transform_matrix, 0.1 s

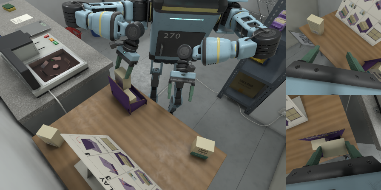R 365 -313 1074, 26 -30 -92, -75 -66 0, 74. L 483 -31 1035, 75 -7 -66, -9 -100 0, 87. Base. Camera 952 -207 1644, -62 0 -79, -3 100 3
right matrix: 0.607 -0.750 0.263 0.365 -0.685 -0.661 -0.305 -0.313 0.403 0.005 -0.915 1.074; gripper: 0.074
left matrix: 0.659 -0.094 0.747 0.483 -0.063 -0.996 -0.069 -0.031 0.750 -0.002 -0.662 1.035; gripper: 0.087
base: 0.000 0.000 0.000

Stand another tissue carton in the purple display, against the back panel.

right matrix: 0.606 -0.750 0.265 0.371 -0.685 -0.662 -0.304 -0.314 0.404 0.003 -0.915 1.053; gripper: 0.072
left matrix: 0.658 -0.093 0.747 0.483 -0.063 -0.996 -0.069 -0.031 0.750 -0.002 -0.661 1.035
